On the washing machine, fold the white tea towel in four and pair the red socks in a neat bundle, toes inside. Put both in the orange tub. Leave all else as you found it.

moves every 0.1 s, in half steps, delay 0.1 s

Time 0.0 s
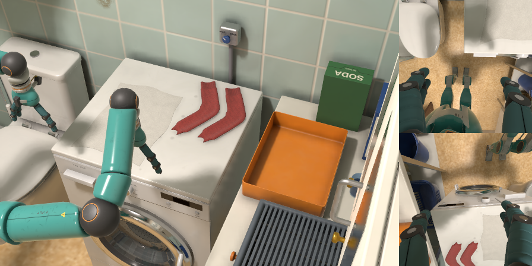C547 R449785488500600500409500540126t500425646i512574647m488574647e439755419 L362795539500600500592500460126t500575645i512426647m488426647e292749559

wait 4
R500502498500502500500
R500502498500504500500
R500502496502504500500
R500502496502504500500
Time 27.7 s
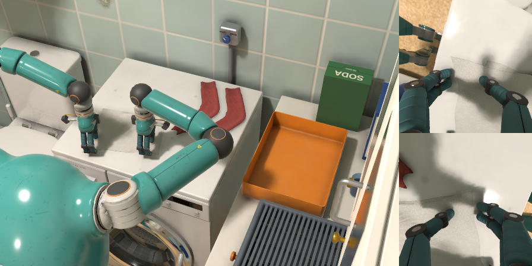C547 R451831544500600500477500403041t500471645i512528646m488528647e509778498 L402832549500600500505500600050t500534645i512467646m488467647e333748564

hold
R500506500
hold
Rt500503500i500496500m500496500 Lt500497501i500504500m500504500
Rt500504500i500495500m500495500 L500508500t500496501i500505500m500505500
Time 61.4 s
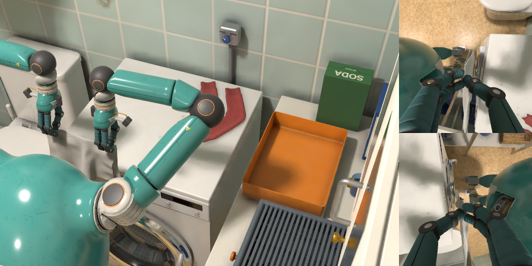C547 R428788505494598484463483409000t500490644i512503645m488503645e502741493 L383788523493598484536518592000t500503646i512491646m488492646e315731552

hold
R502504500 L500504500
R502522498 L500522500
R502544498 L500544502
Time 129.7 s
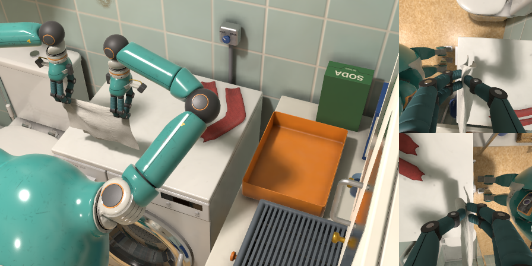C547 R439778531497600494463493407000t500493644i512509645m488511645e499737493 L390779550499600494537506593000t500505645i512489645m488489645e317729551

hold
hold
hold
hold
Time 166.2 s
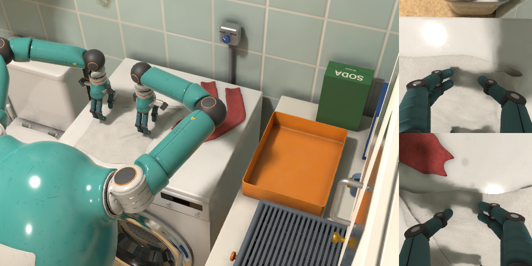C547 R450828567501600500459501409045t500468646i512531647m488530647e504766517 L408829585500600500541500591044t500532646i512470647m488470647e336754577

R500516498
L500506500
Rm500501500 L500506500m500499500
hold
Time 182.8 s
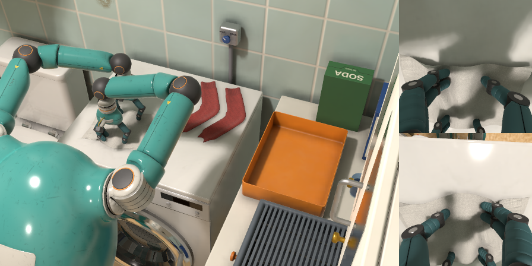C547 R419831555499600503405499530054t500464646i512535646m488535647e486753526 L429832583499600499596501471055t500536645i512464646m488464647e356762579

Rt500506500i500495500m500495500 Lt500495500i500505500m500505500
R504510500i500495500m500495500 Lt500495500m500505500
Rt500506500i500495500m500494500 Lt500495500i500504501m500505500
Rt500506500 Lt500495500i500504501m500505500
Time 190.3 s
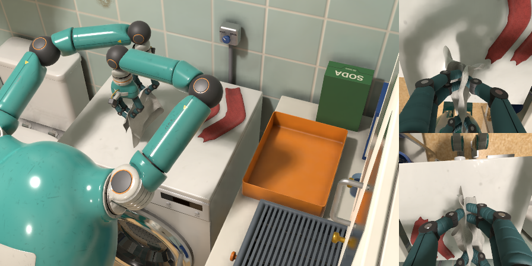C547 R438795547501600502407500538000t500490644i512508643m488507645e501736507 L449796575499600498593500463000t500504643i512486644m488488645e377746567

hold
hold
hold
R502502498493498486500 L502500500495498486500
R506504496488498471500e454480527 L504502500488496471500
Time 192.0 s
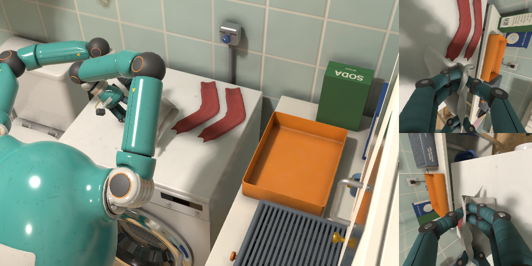C547 R445798544571567479437574522000t500490644i512508643m488507645e463728522 L455798572570567476564426481000t500503643i512486644m488488645e340769581

hold
hold
hold
hold
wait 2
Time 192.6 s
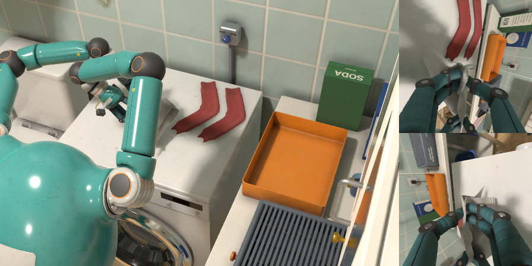C547 R446798544572566479437575522000t500490644i512508643m488507645e462728522 L455798572570567476564426481000t500504643i512486644m488488645e340769581

hold
hold
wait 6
R496496494501490514500 L488498499501490512500
R493492488504480528500 L474494496502480526500
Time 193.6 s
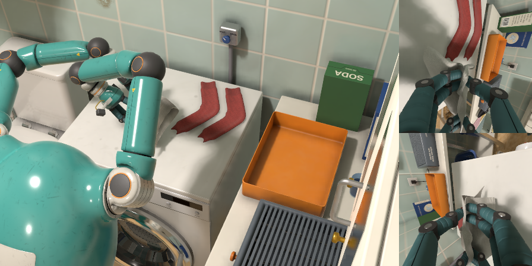C547 R446798544572566479437575522000t500490644i512508643m488507645e462728522 L455798572570567476564426481000t500504643i512486644m488488645e340769581

R491486481507470540500 L459488489505472540500
R488488477507464546500 L447488486508466550500
R490490477503460548500 L444488480506462550500
R490492475499456546500e589502450 L444492474501456546500e520426476
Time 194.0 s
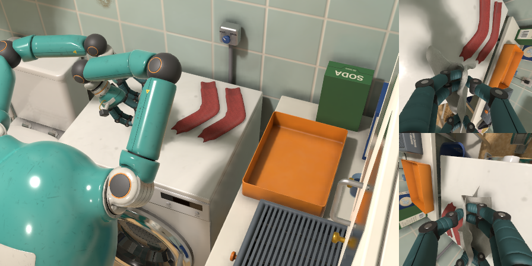C547 R443796541554584495417554509000t500490644i512508644m488507645e476724514 L446796570554584490584446493000t500503643i512486644m488488645e340756578

R492494476495450540500e581510454 L442494468495452542500e516436477
R492496476490448535500e572520463 L439496460491448537500e513448479
R488498473488446533500 L434496453488446535500
R484498469488444533500 L430500447488444535500
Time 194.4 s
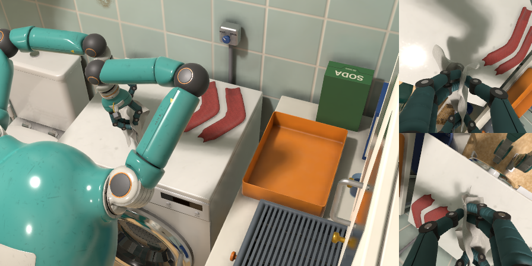C547 R441795536526596507407527475000t500490644i512508644m488507645e494726505 L433795563528596502593473526000t500503643i512486644m488488645e343742574

R479498465488442527500 L427498439488444531500m500519491
R473500464485442521500 L425500431488444523500
R467502462485442517500e512520503 L423500425485442517500
R467502462485444513500e501514510 L424502425485442515500e465474482
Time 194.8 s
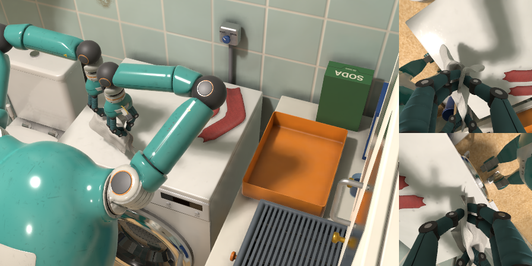C547 R435795527501600503426503432000t500490644i512508644m488507645e504734501 L416795548505600499574497567000t500503643i512486644m488488645e340734569

R467504460485444511500e495516518 L433504427485444513500e465474482
R467506458485446511500e494518523 L441504428485448513500e469480484
R471508454487464509500 L449506431487466511500e477488490
R474508450488486507500 L455510431486486507500e483492493
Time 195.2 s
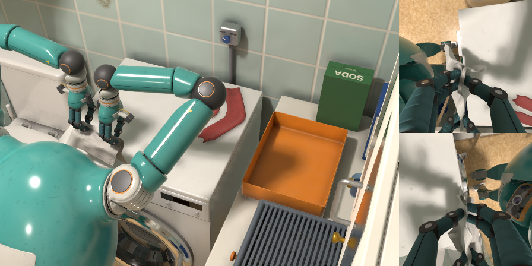C547 R427796518494599491459489410000t500490644i512508644m488507645e503737505 L402796532498599490542510590000t500503643i512486644m488487645e334729566

R476512444488494505500 L461512429486494505500
R478522441488496503500 L467520432486496505500i500518493
R485540453488498503500 L476540450488498505500
R492556472492500503500 L486556471490500505500
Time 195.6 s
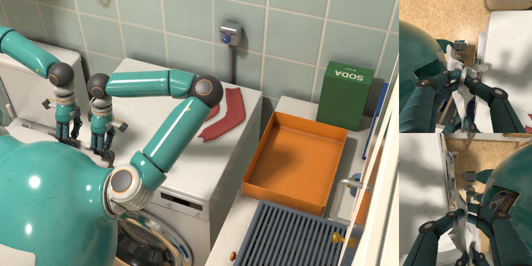C547 R422798508491598484464482409000t500490644i512508644m488507645e501737507 L395798519496598482537518591000t500503643i512486644m488487645e333728565

R499566490494500500500e500532522 L493564488
R506566502494502500500e501536518 L500566502494502500500t500476484m500520491
R514560521494502502500e513544511 L508558522492502501500
R521548543492500503500e520542505 L515546543490502503500
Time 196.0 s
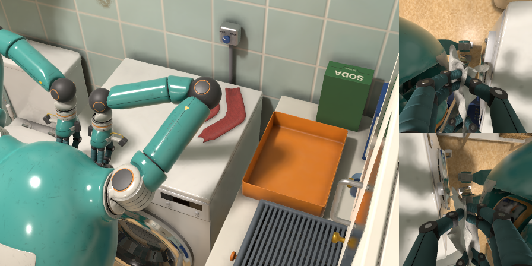C547 R421811505489597479465476409000t500490644i512508644m488507645e501744512 L394811516494597477536523590000t500503643i512486644m488487645e338734569

R528530562490500503500 L524530562490500505500
R533518574490502503500 L529516574490500503500i500519492
R536512578492502503500 L530510580490502503500e495528512
R536512580492502501500 L530510580490502503500
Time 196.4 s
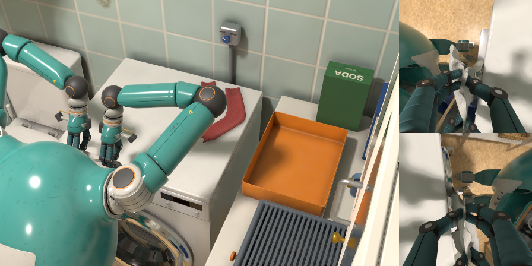C547 R426818518486595472466468411000t500490644i512508644m488507645e505754513 L399818529491595470535532588000t500503643i512486644m488487645e338744574

R538514582490502501500 L532512582490502503500
R538516584490500501500e497526512 L532516584492502503500
R538518586492500501500e487518517 L534516586492502503500
R538518584492500501500 L532516584492502503500
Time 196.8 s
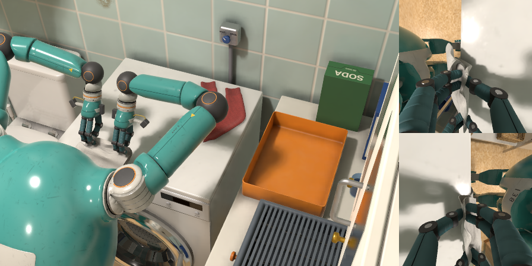C547 R432820533484592466467462414000t500490644i512508644m488507645e505759515 L405820544489593464535538586000t500503643i512486644m488487645e340749576

R535516576494502500500 L529516576494500502500
R531518564494502500500 L525518566494500502500
R528516556 L522514559
R524516552498500498500e477512520 L520514555496502500500
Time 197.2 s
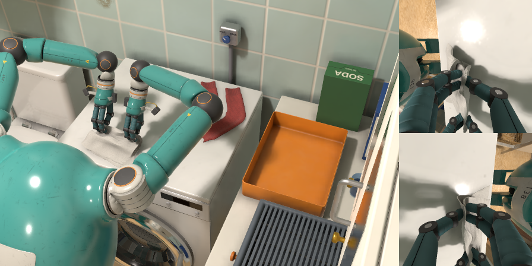C547 R439823551481590460468456416000t500490644i512508644m488507645e500765520 L412823562486590458534544583000t500503643i512486644m488488645e348756578

R524514552496502498500e475512520 L520514553496502500500
R526514550496502500500e473512522 L518516551496500502500
R523514546496500500500 L517516547
R519512539 L515512539498502500500
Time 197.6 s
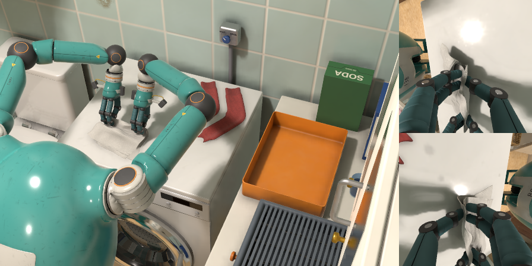C547 R443825560480589458469454417000t500490644i512508644m488507645e496767523 L416826571485589456533546582000t500503643i512486644m488488645e354760578

R514508521 L508508524
hold
hold
L498502502
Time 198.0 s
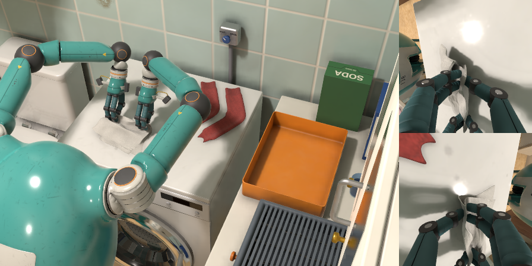C547 R445827565480588457469453417000t500490644i512508644m488507645e493769525 L418827576485588455534547581000t500503643i512486644m488488645e358762578

R504502502m500480490 Lt500477485i500518493m500519491
Rt500516490i500492496m500489494 Lt500488492i500510496m500511495
Rt500495499i500509501m500509500 Lt500510500i500495501m500495500
Rt500480502i500521503m500522502 Lt500526502i500485502m500483501
Rt500477502i500522503m500524502 Lt500528503i500482503m500481502
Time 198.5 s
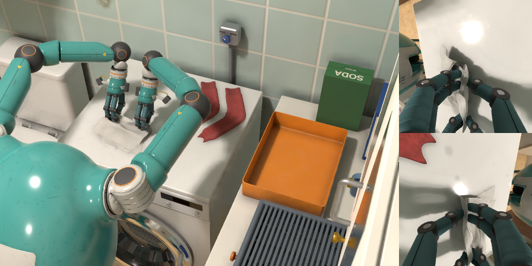C547 R445827565481588457469453417006t500488643i512512644m488511645e493769525 L418827576484588455534547581006t500508643i512485644m488486645e358762578

hold
Rt500493500i500506500m500507500 Lt500508501i500494501m500494501
Rt500499500 Li500499500
R500498502 L502498500
R502486506504502496500 L502486506504500500500t500499500
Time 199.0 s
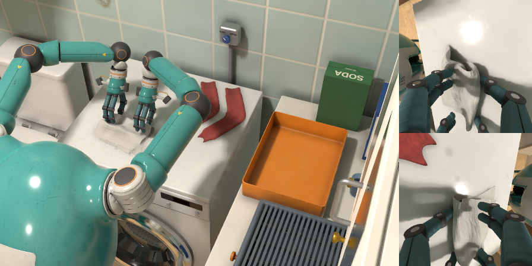C547 R445827565481588457469453417046t500468645i512530647m488531646e493769525 L418827576485588455534547581046t500532646i512469647m488469647e357762578

R505470512508502493500 L505470512510500497500
R507460516511502491500 L509460515514500497500
R511458519513502489500 L513456517518500497500
R520456521517500489500 L520456521520498495500
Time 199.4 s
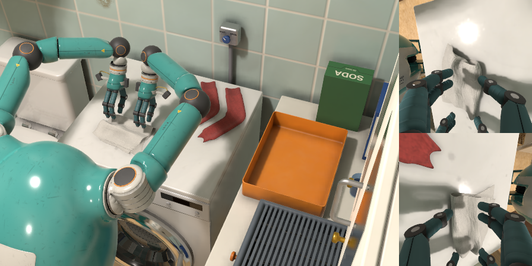C547 R446822568484591462466459416045t500468645i512530646m488531646e493765525 L419822579486591461535542584045t500532646i512470647m488469647e357758578

R526458520519500491500e509460485 L526458522522498492500e509460487
R523466518518500493500 L523464518518500493500
R519476513514500495500 L519474513514500495500
R509490507
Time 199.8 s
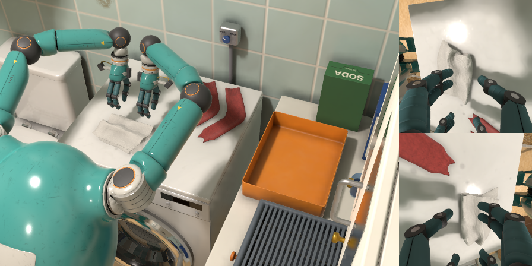C547 R451813572491596474463473411045t500468645i512530646m488531646e494757523 L424813583490596474536528589045t500532646i512470647m488469647e359751575

L504496502
R500500500
hold
R500502500502500498500 L498502498504500498500
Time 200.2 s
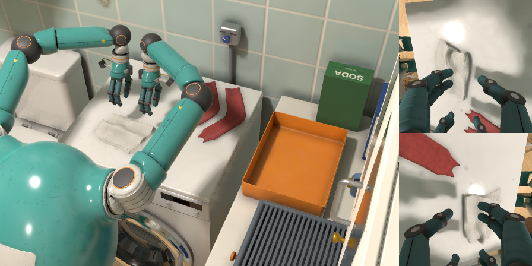C547 R452812573492597477463476410045t500468645i512530646m488531646e495756522 L425812584491597477536525590045t500532646i512470647m488469647e359750575

R490518503510498497500 L488510499520500493500
R480538503518498495500 L478518500537500485500
R472552504524498492500 L472522498551500480500
R470554504527498490500 L470524496557500478500
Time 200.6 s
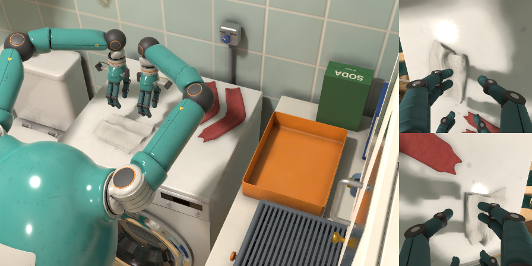C547 R451816574494598484463483409045t500468645i512530646m488531646e496757521 L423814584496600491537510593045t500532646i512470647m488469647e352747575

R478544504522500492500e504502498 L475522494547502481500
R488534501514500495500 L481522493535502485500
R494530502508500497500 L485522493525500490500
R496528500 L489524493518500493500
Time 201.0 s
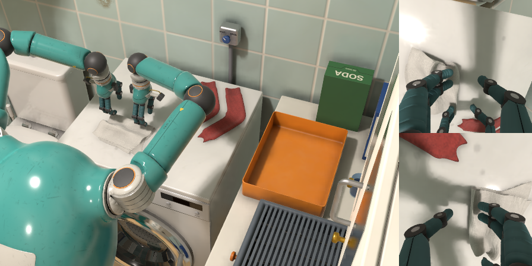C547 R446826575500600500463500407045t500468645i512530646m488531646e497759521 L418819584511595528536470588045t500532646i512470647m488469647e340741573

R498520500 L493528490510500495500
R500510500 L493530486504500498500e502508504
L492526478e504502502
L492518472e506498500
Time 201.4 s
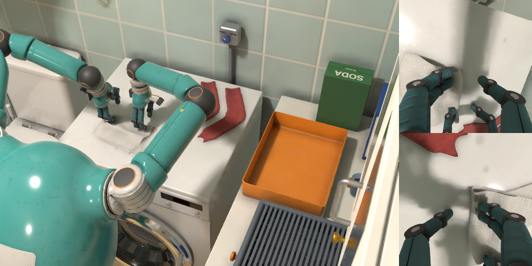C547 R445830575500600500463500407045t500468645i512531646m488531646e497760522 L416824582514593534535463586045t500532646i512470647m488469647e339743574

L492510467500500500500
L491504463
Ri500500501 L491502461
L489500461
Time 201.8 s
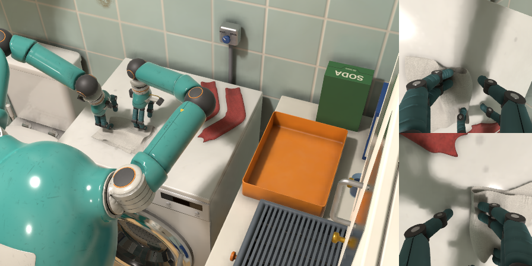C547 R445830575500600500463500407045t500468645i512530646m488531646e497760522 L414827574514593535535462586045t500532646i512470647m488469647e341742573

L491500461
L491494463i500499500
Rm500499500 L494472468
L498452474e495464482
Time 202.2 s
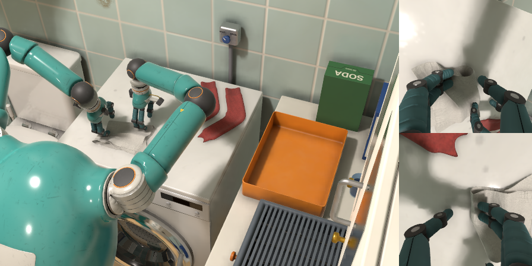C547 R445830575500600500463500407045t500468645i512530647m488531646e497760522 L412826567514593535535463586044t500532646i512471647m488469647e341741573

L501448480
L501458486
Ri500501500 L499476492
hold
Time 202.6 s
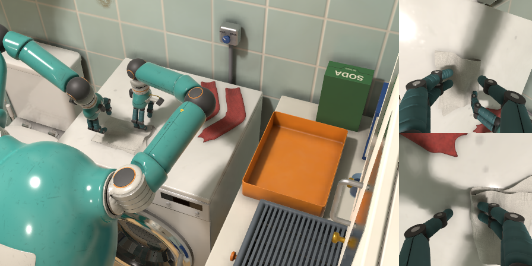C547 R445830575500600500463500407045t500468645i512530647m488531646e497761522 L412817562514593535535463586045t500532646i512470647m488469647e340735570

hold
hold
R504480502t500492500i500511500m500509500 L504498502498500502500
R508458505t500490500i500514500m500513500 L506496502494500502500
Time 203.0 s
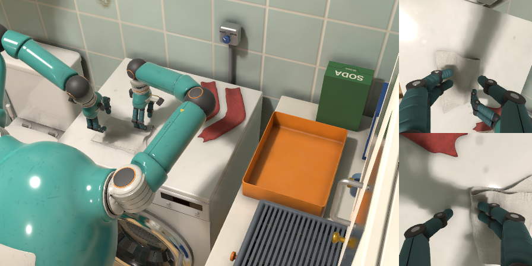C547 R446830575500600500463500407046t500468645i512531647m488531646e497761522 L412816562514593534535463586045t500532646i512469647m488469647e340734569

R517446513i500511500m500510500 L510496501490502503500
R527448518500504502500i500503500m500504500 L514496503490502503500
R536462522504522506500e513482487 L526496502490506505500
R540478523507540510500m500499500e521490482 L538496501490510507500
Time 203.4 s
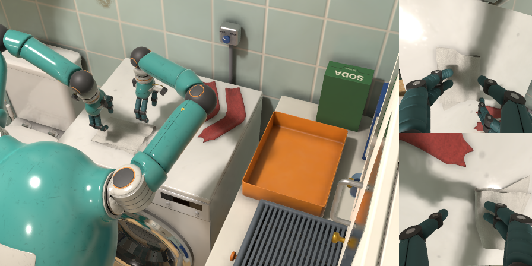C547 R451818578499600501457501410066t500459645i512542647m488541647e498756519 L416814562512596527538470588045t500532646i512469647m488469647e342735570

R552484530509552511500i500499500e527496480 L550496500490512507500
R567484539509558513500e529502478 L556498502488514505500
R573482545511562513500e527502480 L562496504488516505500
R574488547511560513500e523506482 L569498505488516507500
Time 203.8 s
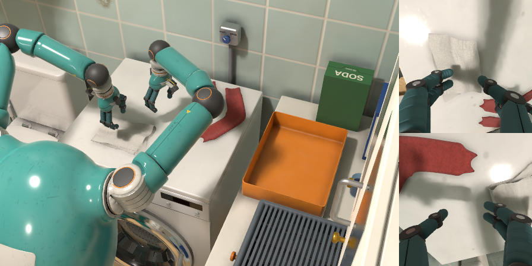C547 R462815585492599509428500431065t500458645i512541647m488541647e503756516 L426814562510598519546478586045t500532646i512469647m488469647e349736570

R576492553513556513500e517508487 L577502509488518507500
R578498559517552513500e515510489 L587506514488522507500
R579510565519544511500e510518493 L602512519489524509500
R581518572521538511500e504526502 L612516524489526509500
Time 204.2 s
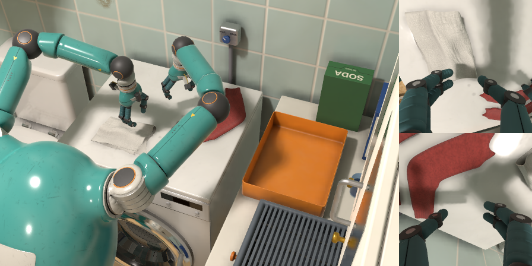C547 R478814597488597523406497465065t500458645i512541647m488541647e506757513 L443815565506599509560489580045t500532646i512469647m488469647e364741570

R573522567521532509500 L608516526490524507500
R560520558518528505500 L596516525492522507500
R543516545514520503500 L572514519496516504500
R530510532510514503500 L551510512498512502500
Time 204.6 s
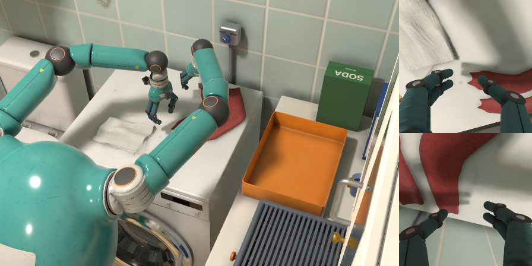C547 R494818612490592539401494488065t500458645i512541647m488541647e506764515 L466819570500600500574499568045t500532646i512469647m488469647e392755561

R515506517 L527504508
R504504506504502500500 L508502503
R500500500
hold
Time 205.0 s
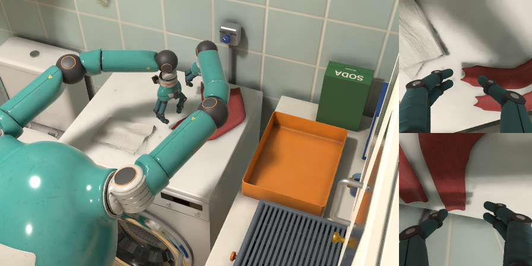C547 R496819615491590542401494492065t500458645i512541647m488541647e506766515 L469819571500600500575500566045t500532646i512469647m488469647e396757558

hold
B500497500
B500491500
B500484500
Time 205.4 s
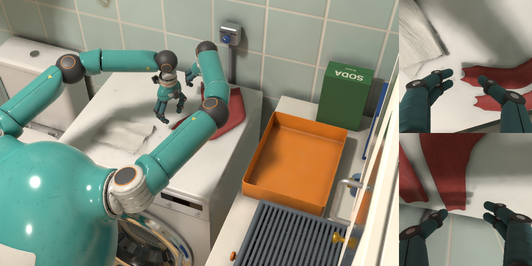C547 R497819614491590542401494491065t500458645i512541647m488541647e506766515 L470819570500600500575499566045t500532646i512469647m488469647e396757558

B500477500
B499472500
B499468501
B500466501
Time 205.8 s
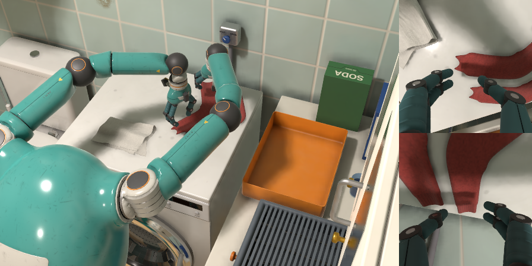C547 R506819610491590542401494491065t500458645i512541647m488541647e515766512 L480819566500600500575499566045t500532646i512469647m488469647e404757555

B500466500
B500468500
B500470500
B500475500
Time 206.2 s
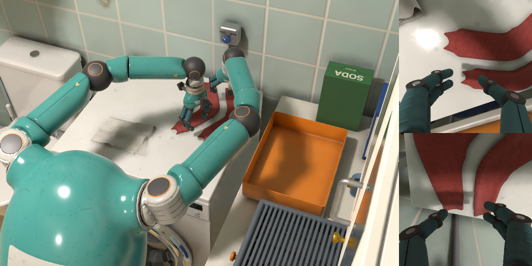C547 R520819605490590542401494491065t500458645i512541647m488541647e528766506 L493819561500600501575500566045t500532646i512469647m488469647e418757549

B500480500
B500486501
hold
hold
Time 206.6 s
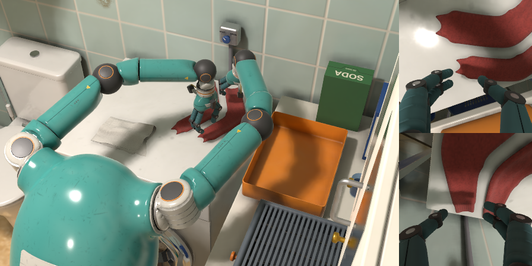C547 R527819602490590542401494491065t500458645i512541647m488541647e537766503 L500819558500600501575500566045t500532646i512469647m488469647e426757546

hold
hold
L502500500
hold
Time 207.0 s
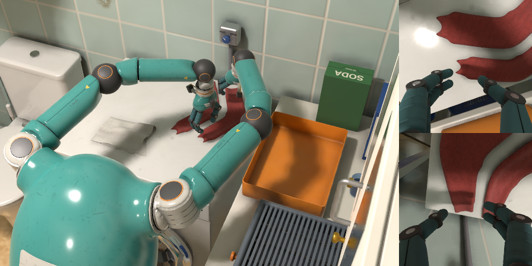C547 R526819602491590542401494491065t500458645i512541647m488541647e537766503 L500819558500600501575499566045t500532646i512469647m488469647e426757546

hold
hold
R498514506 L498516500
R499528512 L498534500
R499538516498500500500 L498544502
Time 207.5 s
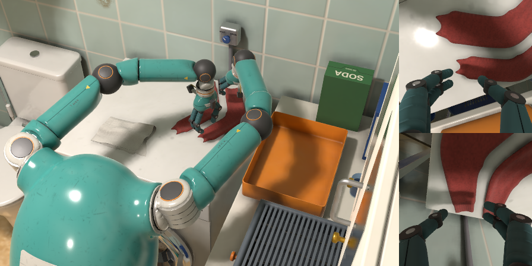C547 R526820603491590542401494491065t500458645i512541647m488541647e536766503 L500820558500600501575499566045t500532646i512469647m488469647e426757546

R499536516 L498544504498500500500
R499532510 L496538502
R498524506 L498528500
R500522502 L500524500
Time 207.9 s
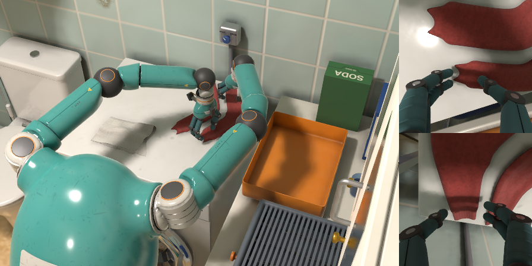C547 R526828606490591541401493491065t500458645i512541647m488541647e533771507 L499829559500600500575500566045t500532646i512469647m488469647e426762548

R500520500 L500520500
R500514500 L500512500
Lt500501500
hold
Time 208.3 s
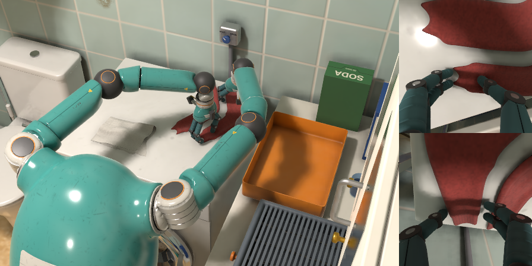C547 R526831606490590542401493491066t500458645i512541647m488541647e533773507 L499832559501600500575499566044t500531646i512469647m488469647e426764548

hold
R500506502t500505500i500495500m500495500 Lt500495500i500505500m500505500
R502504502
Rt500505500m500495500 Li500505500m500505500
Rt500505500i500495500m500495500 Lt500495500i500505500m500505500
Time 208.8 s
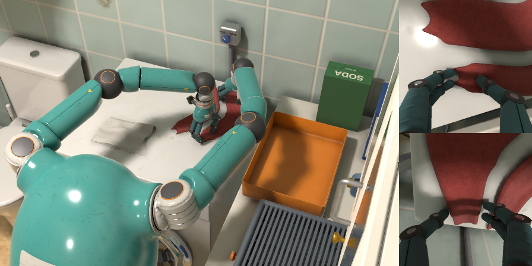C547 R526831606490590542401493491060t500461645i512539647m488537647e533773507 L499832559501600500575499566038t500528645i512473647m488473647e426764548

R500504500t500505500i500495500m500495500 Li500505500m500505500
Rt500505500i500495500m500495500 Lt500495500i500505500m500505500
Rt500505500i500495500m500495500 Lt500496500i500505500m500505500
Rt500505500i500495500m500495500 Lt500496500i500505500m500505500
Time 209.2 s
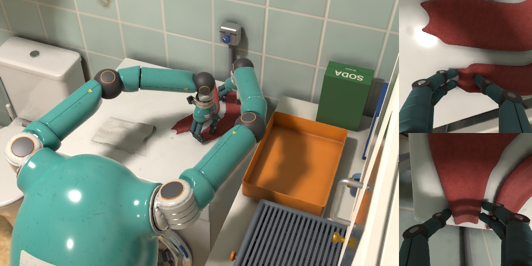C547 R526831606490590542401493491051t500466645i512538647m488532647e533773507 L499832559501600500575499566029t500524645i512479647m488478647e426764548

Rt500505500m500495500 Lt500496500i500505500m500505500
Rt500505500i500495500m500495500 Lt500496500i500505500m500505500
Rt500505500m500495500 Lt500496501i500505500m500505500
Rt500505500i500495500m500495500 Lt500496501i500505500m500505500
